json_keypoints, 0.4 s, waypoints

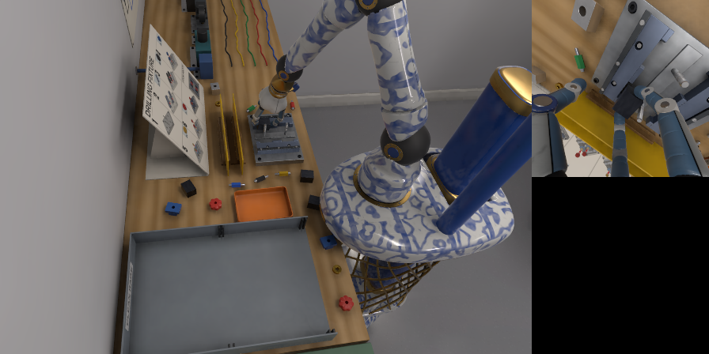R 331 -342 71, 18 -25 -95, 0 97 -25, 64, tips 0 -61 147, 28 15 153, -23 12 153. Base. Camera 534 523 910, -16 -59 -79, -98 17 7
{"arm": {"points": [309.7, -312.5, 184.9, 331.1, -382.8, 81.1, 331.0, -301.6, 60.0], "thumb": [0.0, -61.4, 146.7], "index": [28.4, 15.4, 153.5], "middle": [-23.4, 11.8, 153.1]}, "base": [0.0, 0.0, 0.000]}

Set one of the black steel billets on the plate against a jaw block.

{"arm": {"points": [308.4, -313.2, 179.9, 328.5, -376.9, 74.4, 327.9, -310.2, 56.6], "thumb": [0.0, -61.3, 146.7], "index": [19.2, 13.0, 151.8], "middle": [-14.5, 10.2, 150.9]}, "base": [0.1, -0.1, -0.001]}
